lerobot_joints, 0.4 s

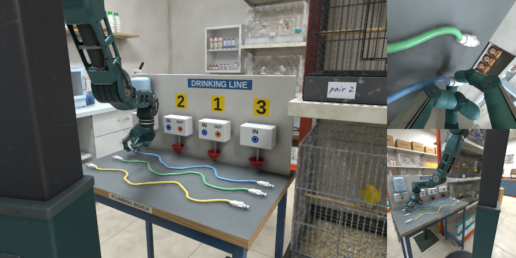R joints -2 22 61 3 -81 -60, 546 104 890, 33 60 -73, 35 64 68, 23, tips 0 30 107, 12 7 151, -13 7 151. Torso joints 845. Base. Camera -443 -371 1236, 95 21 -24, 21 -98 -2
{"j1.pos": -1.6, "j2.pos": 21.9, "j3.pos": 60.7, "j4.pos": 2.6, "j5.pos": -81.1, "j6.pos": -60.1, "grip.pos": 15, "thumb_x.pos": 0.0, "thumb_y.pos": 29.7, "thumb_z.pos": 106.7, "index_x.pos": 12.4, "index_y.pos": 7.2, "index_z.pos": 151.0, "middle_x.pos": -12.8, "middle_y.pos": 7.4, "middle_z.pos": 151.1, "t1.pos": 844.9, "forward.pos": 0.0, "left.pos": 0.0, "turn_left.pos": 0.0}

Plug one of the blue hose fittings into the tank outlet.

{"j1.pos": -7.6, "j2.pos": 9.8, "j3.pos": 84.3, "j4.pos": 2.0, "j5.pos": -91.6, "j6.pos": -36.4, "grip.pos": 5, "thumb_x.pos": 0.0, "thumb_y.pos": 29.7, "thumb_z.pos": 106.7, "index_x.pos": -9.9, "index_y.pos": -5.4, "index_z.pos": 135.7, "middle_x.pos": 9.8, "middle_y.pos": -5.4, "middle_z.pos": 135.7, "t1.pos": 845.0, "forward.pos": 0.0, "left.pos": 0.0, "turn_left.pos": 0.0}
